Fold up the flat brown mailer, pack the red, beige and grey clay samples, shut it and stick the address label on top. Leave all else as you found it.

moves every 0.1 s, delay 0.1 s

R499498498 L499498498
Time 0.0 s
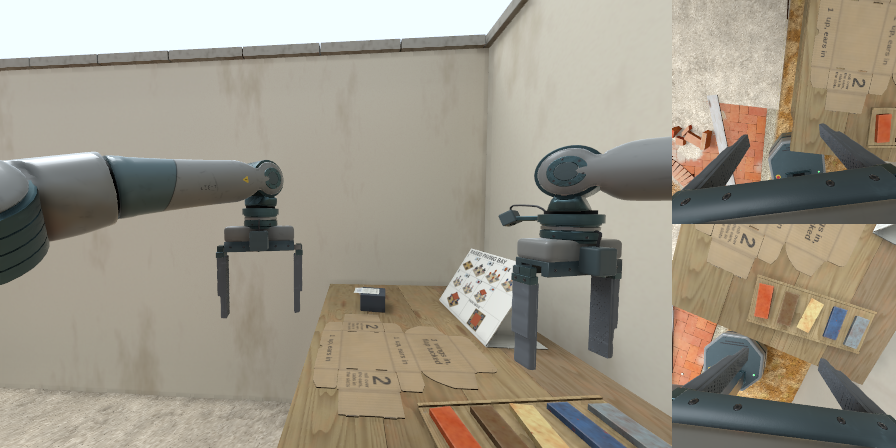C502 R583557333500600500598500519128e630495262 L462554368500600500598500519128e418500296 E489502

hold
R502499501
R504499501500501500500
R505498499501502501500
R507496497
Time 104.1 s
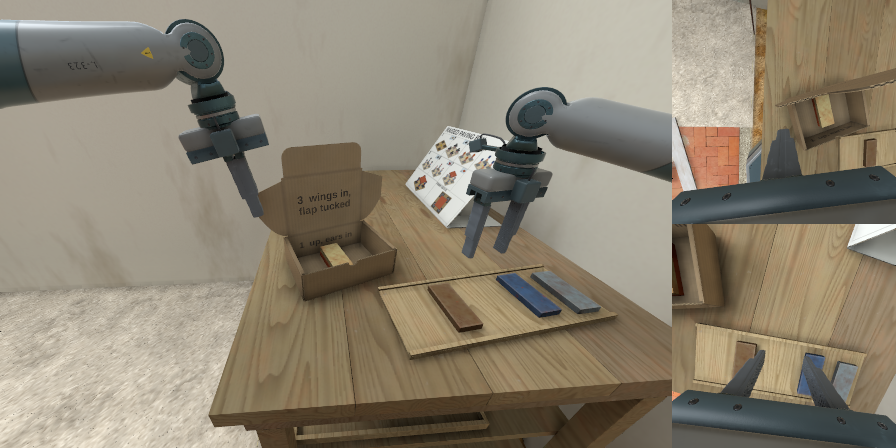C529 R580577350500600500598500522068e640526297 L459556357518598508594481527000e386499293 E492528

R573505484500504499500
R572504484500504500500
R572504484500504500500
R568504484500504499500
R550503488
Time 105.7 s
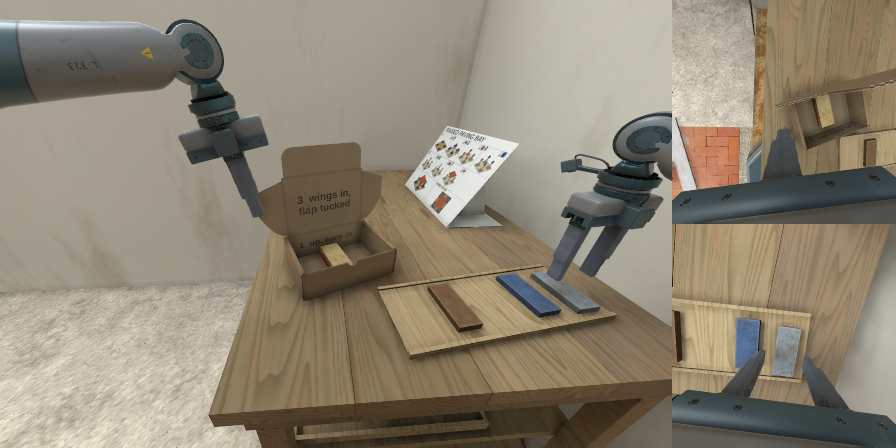C529 R620586342500600500599500515068e657544272 L459556357518598508594481527000e386499293 E492528

R502526499
R500516499
hold
hold
hold
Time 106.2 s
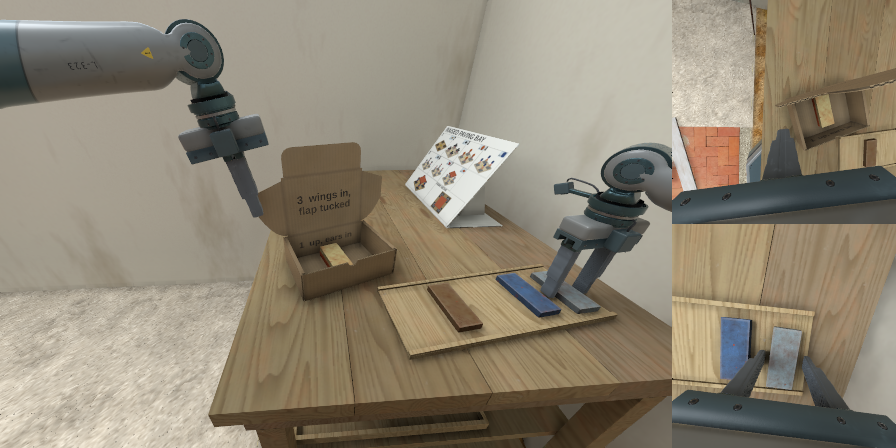C529 R621596342500600500599500515068e659548270 L459556357518598508594481527000e386499293 E492528

hold
R499498500500500500460
R499498500500500500460
R499497499500500500460
R499497499500500500490
R499497499500500500490
R499497499500500500490
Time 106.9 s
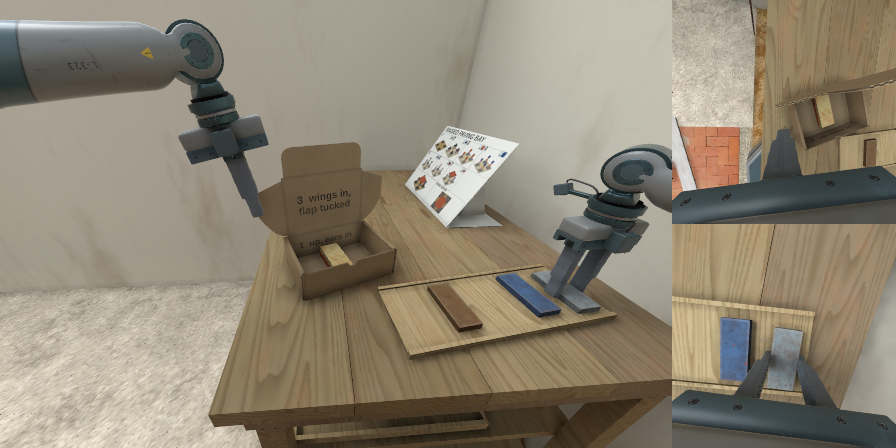C529 R621596342500600500599500515047e659548270 L459556357518598508594481527000e386499293 E492528

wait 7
R498497500
hold
hold
R499497499
hold
hold
R499482499e500497499
R497468500e498490503
R485457502500499500500e494484512
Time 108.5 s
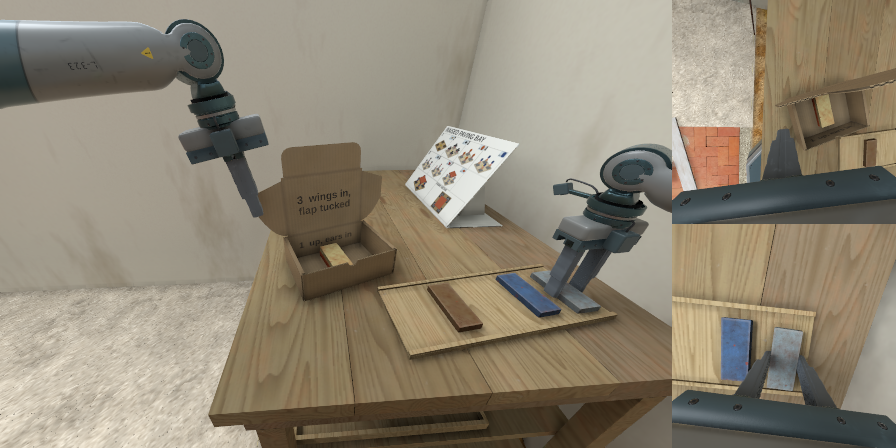C529 R621596342500600500599500515047e659548270 L459556357518598508594481527000e386499293 E492528

R471455505500498500500
R453464508500497500500
R440475511500497500500
R432485512500496500500
R428490512500496500500
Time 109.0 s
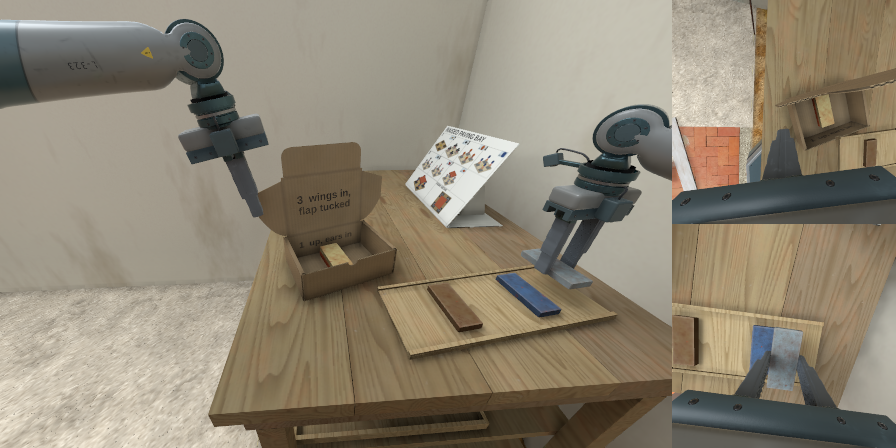C529 R609581344500600500599500517047e654538278 L459556357518598508594481527000e386499293 E492528

R427491513500496500500e471478542
R427492513500496500500e467478543
R426491513500496501500e464479543
R426491514500496501500e461482544
R427492514500496501500e457484544
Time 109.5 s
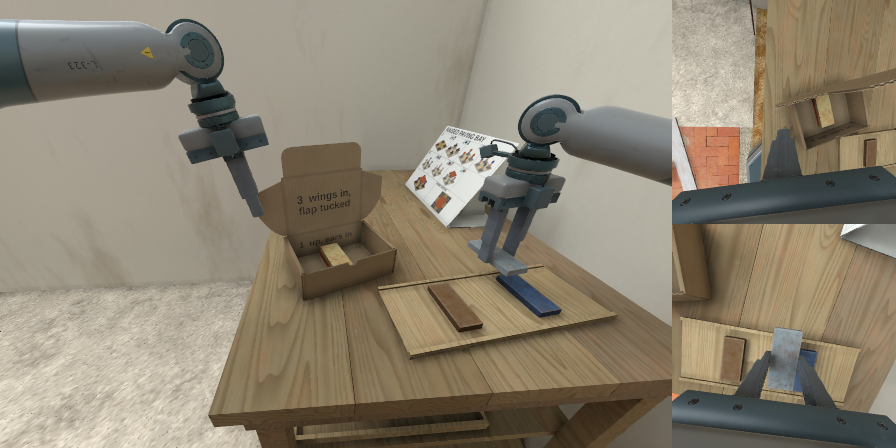C529 R581579350501600500597499523047e642527295 L459556357518598508594481527000e386499293 E492528

R427492515500496501500e454486544
R427492515501496501500e450487543
R427492515501496500500e448489541
R427493515501496500500e445491540
R427493515501496500500e442493538
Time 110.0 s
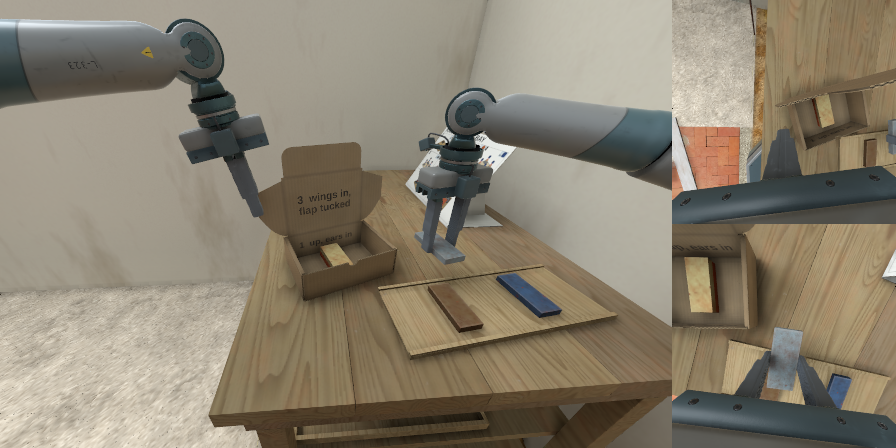C529 R552576356500600499596500528047e623518311 L459556356518598508594481527000e387499293 E492528

R427494516500496501500e441496536
R427495516500496501500e438499534
R427496516500495501500e436501532
R427497516501495500500e434503529
R427498516501494500500e433506526
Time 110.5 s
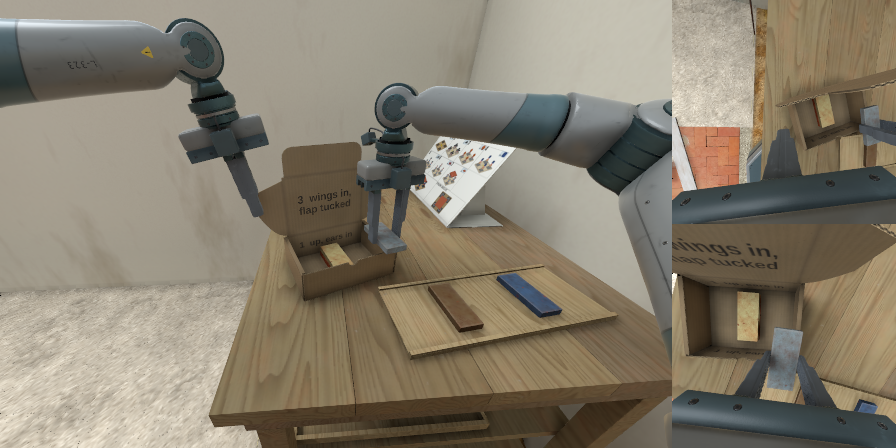C529 R523575362500600499594500533047e598513324 L460556356518598508594481527000e387499293 E492528

R431499515501494500500e435509523
R450499511e453509516
R472498506
hold
R498497500
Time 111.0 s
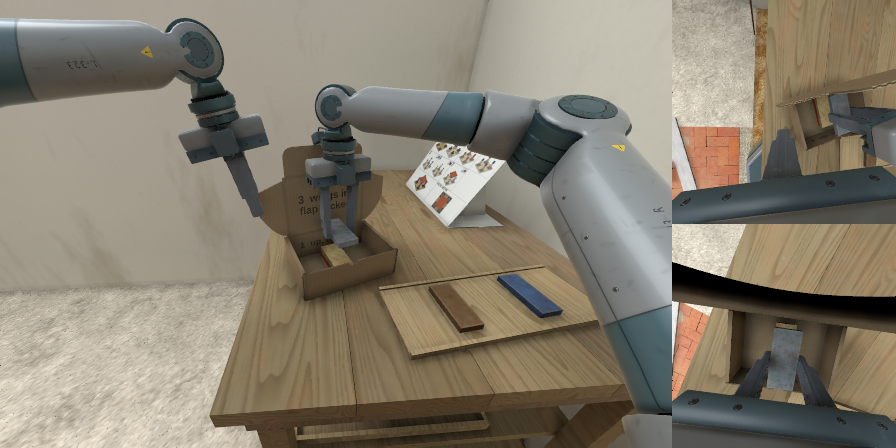C529 R500575368501600499592499540047e576512331 L460556356518598508594481527000e387499293 E492528

hold
hold
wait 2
R501498500
R501499500
hold
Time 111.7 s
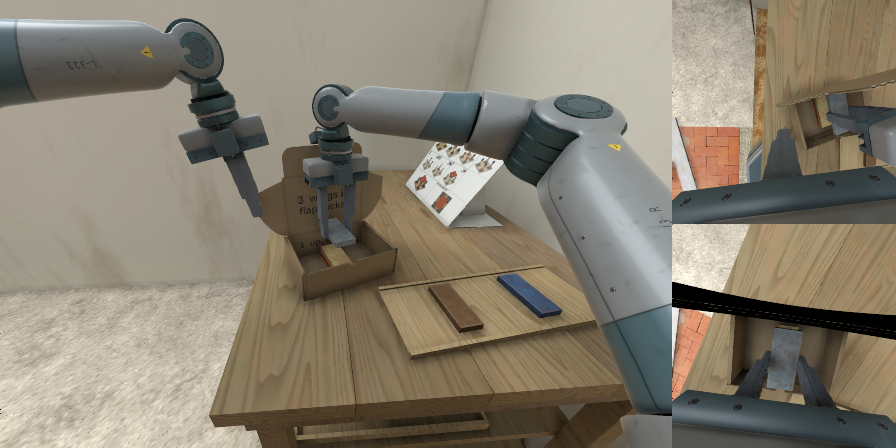C529 R499575368500600500592500540047e575512331 L460556356518598508594481527000e387499293 E492528

hold
hold
R501497499
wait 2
R500510500
R500522501
R500533501
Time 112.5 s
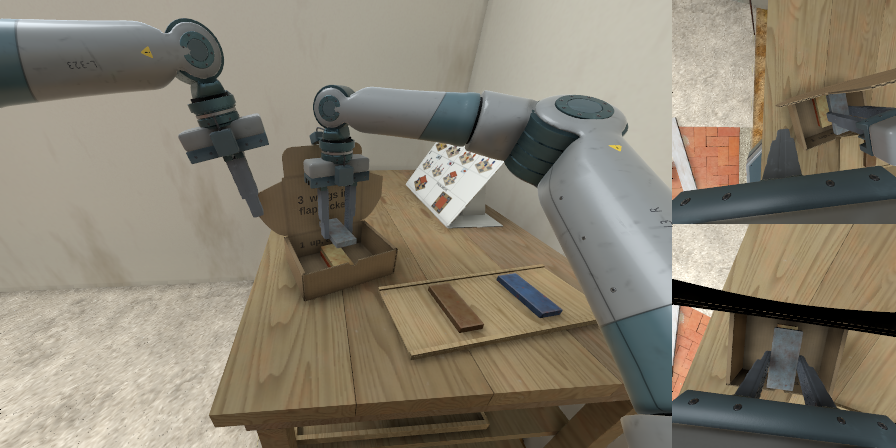C529 R500576368500600500592500540047e576512332 L460556356518598508594481527000e387499293 E492528

R500535501
R501532500
R500525500
R501516499
R500507500500500501517
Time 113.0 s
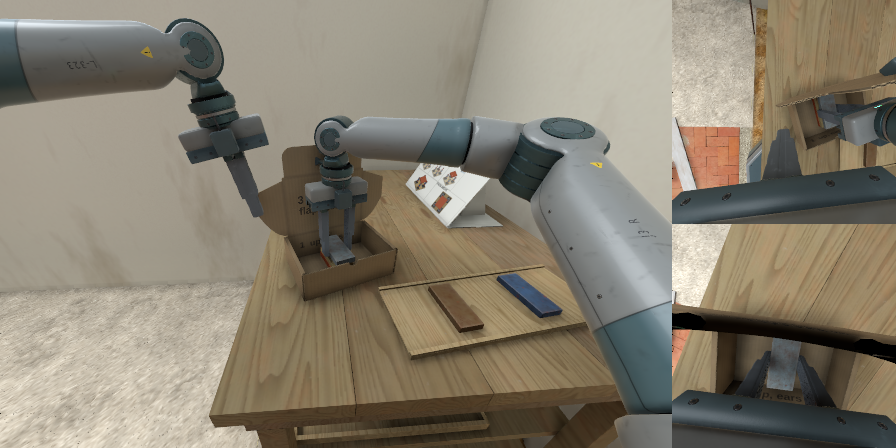C529 R500589369501600500592500540047e577519334 L460556356518598508594481527000e387499293 E492528

hold
R500499499500500500500
hold
hold
hold
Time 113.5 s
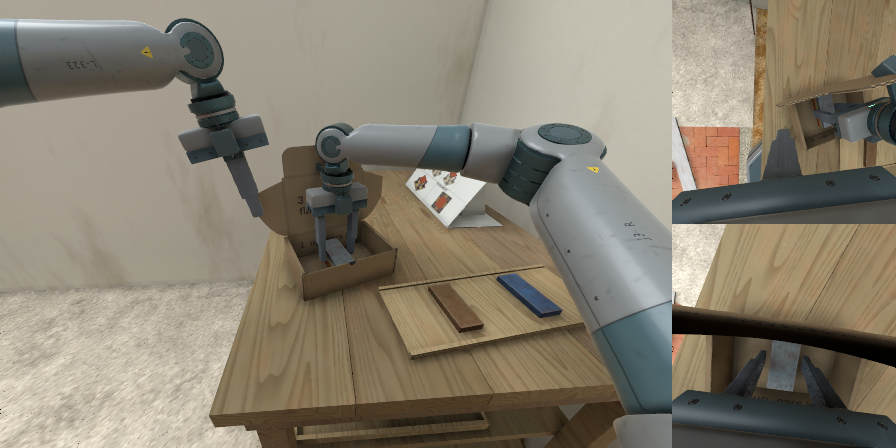C529 R500591369500600500592500540064e578520335 L460556356518598508594481527000e387499293 E492528

hold
R501481500e498498500 L511486509505505501500
R501463500e497491497 L521475518510510502500
R507444501501498502500e504483492 L525464524514513503500
R514434502502497504500e513483490 L522461526516514504540
